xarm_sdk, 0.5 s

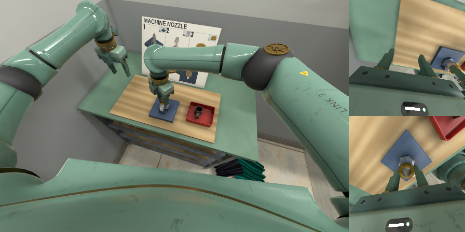R 461 98 107, -1 -1 -100, -67 -74 1, 39. L 558 310 164, 0 0 -100, -19 -98 0, 64. Base. Camera 135 8 547, 48 5 -87, 11 -99 0
right.set_servo_cartesian([461.4, 97.7, 106.5, 179.2, 0.2, -42.3])
right.set_gripper_position(298)
left.set_servo_cartesian([558.0, 310.2, 163.8, 179.8, -0.2, -10.8])
left.set_gripper_position(498)
base.move(0.0, 0.0, 0.0)

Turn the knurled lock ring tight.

right.set_servo_cartesian([462.1, 96.9, 106.0, 179.2, 0.2, -43.8])
right.set_gripper_position(625)
left.set_servo_cartesian([558.0, 309.9, 163.9, 179.9, -0.2, -10.8])
base.move(0.1, 0.0, 0.0)
